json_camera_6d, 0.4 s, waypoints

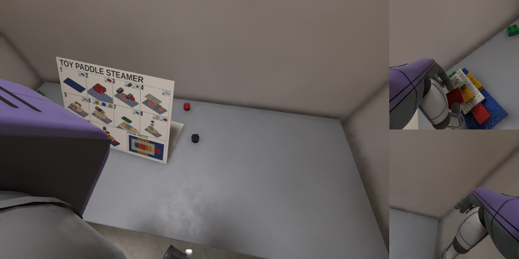R 381 -159 129, 0 57 82, 50 -71 49, 96, tips 15 -12 123, 21 106 124, 4 106 125, -13 107 122. L -635 13 616, 2 57 82, 98 16 -14, 16, tips 17 -25 107, 18 -67 108, 7 -44 64, -10 -42 56. Base. Head 30 55. Camera 614, 0 -57 -82
{"right": {"position": [0.381, -0.159, 0.129], "rotation": [-0.866, -0.410, 0.285, 0.499, -0.711, 0.495], "gripper": 0.096, "thumb": [0.015, -0.012, 0.123], "index": [0.021, 0.106, 0.124], "middle": [0.004, 0.106, 0.125], "ring": [-0.013, 0.107, 0.122]}, "left": {"position": [-0.635, 0.013, 0.616], "rotation": [0.213, -0.802, 0.557, 0.977, 0.165, -0.136], "gripper": 0.016, "thumb": [0.017, -0.025, 0.107], "index": [0.018, -0.067, 0.108], "middle": [0.007, -0.044, 0.064], "ring": [-0.010, -0.042, 0.056]}, "base": [0.000, 0.000, 0.000], "head": [0.524, 0.959]}

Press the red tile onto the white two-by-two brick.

{"right": {"position": [0.381, -0.158, 0.129], "rotation": [-0.865, -0.410, 0.288, 0.501, -0.708, 0.497], "gripper": 0.096, "thumb": [0.015, -0.012, 0.123], "index": [0.021, 0.106, 0.124], "middle": [0.004, 0.106, 0.125], "ring": [-0.013, 0.107, 0.122]}, "left": {"position": [-0.693, 0.009, 0.635], "rotation": [0.069, -0.818, 0.571, 0.998, 0.055, -0.042], "gripper": 0.001, "thumb": [0.017, -0.031, 0.104], "index": [0.019, -0.058, 0.104], "middle": [0.007, -0.044, 0.064], "ring": [-0.010, -0.043, 0.056]}, "base": [0.000, 0.000, 0.000], "head": [0.524, 0.959]}
